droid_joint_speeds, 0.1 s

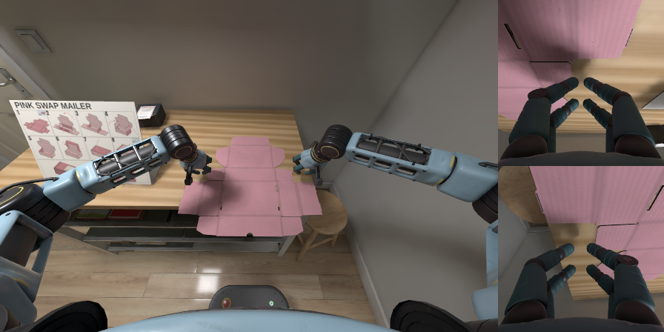R joints 82 55 -96 107 66 -64 -31, 537 -209 51, 37 6 -93, 1 100 7, 17, tips 19 -17 131, 19 16 131, -19 16 131, -19 -16 131. L joints 62 47 -71 106 53 -80 -34, 537 185 51, 37 0 -93, 1 100 0, 6, tips 18 11 131, 19 -11 131, -19 -11 131, -19 11 131. Torso joints 711. Base. Head 0 50. Camera 131 0 547, 64 0 -77, 0 -100 0

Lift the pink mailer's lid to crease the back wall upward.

[-0.18, 0.22, 0.23, -0.28, 0.78, 0.53, -0.70, 0.40, 0.000, -0.020, 0.001, 0.000, 0.023, 0.002, 0.000, 0.023, 0.002, 0.000, -0.023, 0.002, 0.00, 0.00, 0.00, 0.00, 0.00, 0.00, 0.00, 0.95, 0.000, 0.000, 0.000, 0.000, 0.000, 0.000, 0.000, 0.000, 0.000, 0.000, 0.000, 0.000, 0.000, 0.000, 0.000, 0.00, 0.00, 0.00]
